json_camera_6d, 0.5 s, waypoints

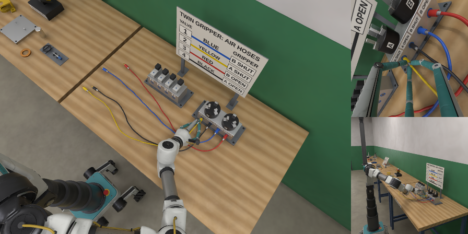R 113 33 1146, 51 -38 77, -35 73 59, 10, tips 0 -14 200, 9 5 201, -8 5 200. Camera 1998, 1 -38 -92
{"arm": {"position": [0.113, 0.033, 1.146], "rotation": [0.784, 0.573, -0.237, -0.355, 0.728, 0.587], "gripper": 0.010, "thumb": [0.000, -0.014, 0.200], "index": [0.009, 0.005, 0.201], "middle": [-0.008, 0.005, 0.200]}}

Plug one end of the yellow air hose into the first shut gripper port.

{"arm": {"position": [0.126, 0.015, 1.143], "rotation": [0.784, 0.573, -0.237, -0.355, 0.728, 0.587], "gripper": 0.003, "thumb": [0.000, 0.003, 0.195], "index": [-0.010, -0.005, 0.192], "middle": [0.010, -0.006, 0.192]}}
